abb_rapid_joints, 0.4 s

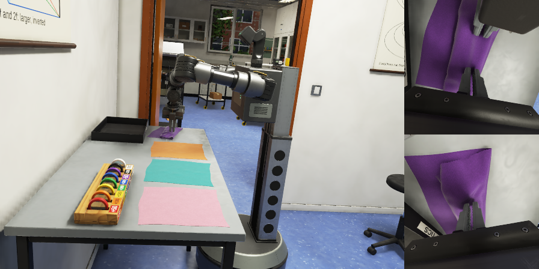R joints 102 18 -109 111 -58 3 98, 475 -65 40, 2 22 -97, -100 9 0, 7. L joints 101 11 -108 103 -59 7 88, 483 21 39, -2 -22 -97, -100 8 0, 7. Torso joints 689. Base. Camera 510 1767 464, -11 -96 -25, -99 9 9
T_ROB_R: MoveAbsJ [101.8,18.1,-109.5,110.8,-58.5,3.2,97.6], vmax, fine, tool0;
T_ROB_R: g_MoveTo 6.9;
T_ROB_L: MoveAbsJ [100.8,11.4,-108.5,102.9,-58.8,7.4,87.6], vmax, fine, tool0;
T_ROB_L: g_MoveTo 6.7;
Set_torso [688.6];
Set_base [0.0,0.0,0.0];

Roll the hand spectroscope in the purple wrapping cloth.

T_ROB_R: MoveAbsJ [102.9,18.2,-108.9,110.5,-59.3,4.7,97.9], vmax, fine, tool0;
T_ROB_R: g_MoveTo 9.9;
T_ROB_L: MoveAbsJ [102.0,11.3,-108.0,102.1,-59.6,9.1,86.9], vmax, fine, tool0;
T_ROB_L: g_MoveTo 9.8;
